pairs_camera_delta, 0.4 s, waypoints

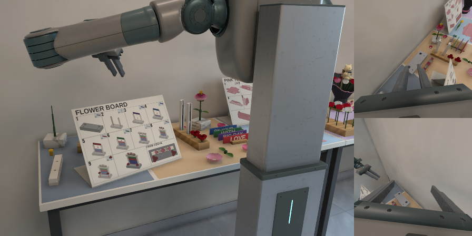R 200 -447 1561, -91 26 31, 31 -4 95, 128. L -264 -203 1349, 21 53 82, 94 13 -32, 30. Base. Camera 585, 1 -95 -31

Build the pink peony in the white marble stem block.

R: position x=+0 y=+0 z=+0 rotation rx=+0.0 ry=+0.0 rz=+0.0 | L: position x=+170 y=+22 z=+8 rotation rx=-0.9 ry=+11.8 rz=+4.3 | base forward=+0 left=+0 turn_left=+0.0
